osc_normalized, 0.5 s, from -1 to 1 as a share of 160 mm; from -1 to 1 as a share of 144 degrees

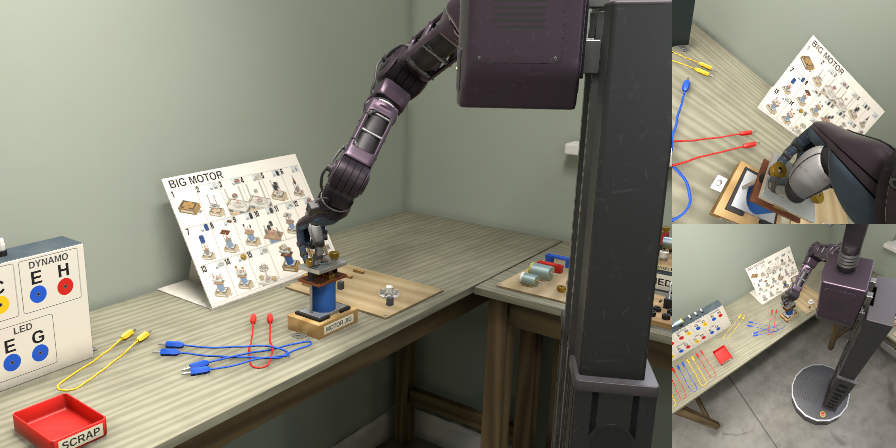R 405 -247 149, 0 0 -100, 78 -62 0, 7, tips 12 25 104, 14 53 106, 5 36 60, -8 34 54, -18 33 48. Base. Camera 66 1108 599, 20 -94 -26, -98 -21 0

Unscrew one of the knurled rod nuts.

[0.000, 0.000, 0.000, 0.000, 0.000, 0.000, 0.59, -0.004, -0.067, 0.016, -0.008, 0.082, 0.012, 0.000, 0.000, 0.006, 0.000, 0.000, 0.007, 0.003, 0.000, 0.010, 0.000, 0.000, 0.000]
